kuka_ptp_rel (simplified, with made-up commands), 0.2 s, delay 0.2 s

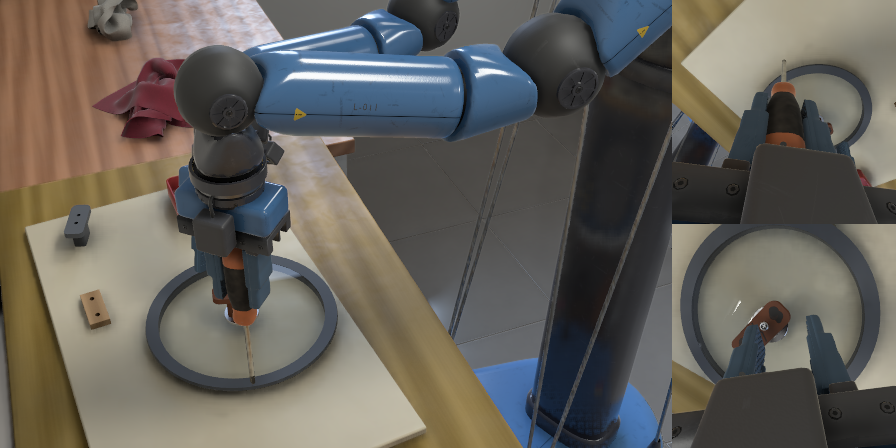R joints 6 3 94 15 -81 -23, 522 -203 95, 30 23 -93, 31 -94 -13, 39. L joints -26 41 61 0 -103 50, 606 -40 218, 0 0 -100, 40 -92 0, 29. Torso joints 843. Base. Camera 972 492 801, -54 -57 -62, -72 69 -1

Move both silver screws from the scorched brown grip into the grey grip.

R: PTP_REL {A1 -2.51, A2 1.39, A3 -0.81, A4 -3.67, A5 -2.86, A6 11.64}
L: GRIP(19.4)
